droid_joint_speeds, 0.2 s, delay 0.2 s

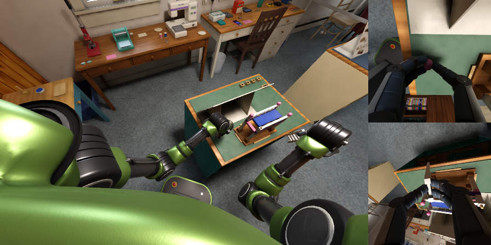R joints 25 9 131 -20 -84 -151, 503 -456 274, 34 -14 -93, -48 82 -30, 2, tips 0 -10 145, 12 8 146, -12 10 146. L joints -36 12 93 12 -67 162, 493 -106 60, 0 0 -100, 60 -80 0, 8, tips 0 13 145, 12 -13 147, -12 -12 146. Torso joints 627. Base. Camera 96 18 835, 47 15 -87, 30 -96 0

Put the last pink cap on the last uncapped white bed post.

[0.00, 0.00, 0.00, 0.00, 0.00, 0.00, 1.00, 0.000, 0.000, 0.000, 0.000, 0.000, 0.000, 0.000, 0.000, 0.000, -0.08, 0.38, -0.03, 0.12, -0.40, -0.08, 1.00, 0.000, 0.000, 0.000, 0.000, 0.000, 0.000, 0.000, 0.000, 0.000, 0.000, 0.000, 0.000, 0.00]
